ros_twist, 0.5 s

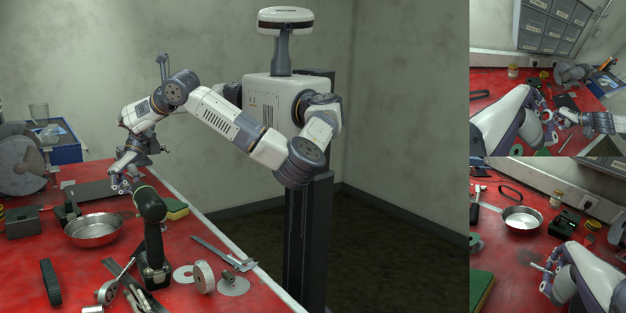R 570 -137 41, -2 33 -95, 100 3 -1, 0, tips 18 35 106, 20 53 108, 6 45 63, -10 42 57, -22 42 51. L 574 12 292, -33 -74 -58, -94 30 14, 15, tips 17 -25 108, 17 -63 109, 6 -45 63, -10 -43 56, -22 -42 51. Base. Camera 987 1014 526, -56 -77 -30, -81 59 -1

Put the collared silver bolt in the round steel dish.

right_twist: {linear: {x: 0.012, y: 0.018, z: 0.095}, angular: {x: 0.59, y: 0.03, z: -0.25}}
right_gripper: {position: 0.000}
right_thumb: {thumb_x: 0.000, thumb_y: -0.001, thumb_z: 0.002}
right_index: {index_x: -0.001, index_y: -0.002, index_z: 0.000}
right_middle: {middle_x: 0.000, middle_y: 0.000, middle_z: 0.000}
right_ring: {ring_x: 0.000, ring_y: 0.003, ring_z: -0.002}
right_little: {little_x: 0.000, little_y: 0.000, little_z: 0.000}
left_twist: {linear: {x: 0.015, y: -0.064, z: 0.001}, angular: {x: -0.07, y: 0.04, z: 0.01}}
left_gripper: {position: 0.000}
left_thumb: {thumb_x: 0.000, thumb_y: 0.000, thumb_z: 0.000}
left_index: {index_x: 0.000, index_y: 0.000, index_z: 0.000}
left_middle: {middle_x: 0.000, middle_y: 0.000, middle_z: 0.000}
left_ring: {ring_x: 0.000, ring_y: 0.000, ring_z: 0.000}
left_little: {little_x: 0.000, little_y: 0.000, little_z: 0.000}
cmd_vel: {linear: {x: 0.000, y: 0.000}, angular: {z: 0.000}}
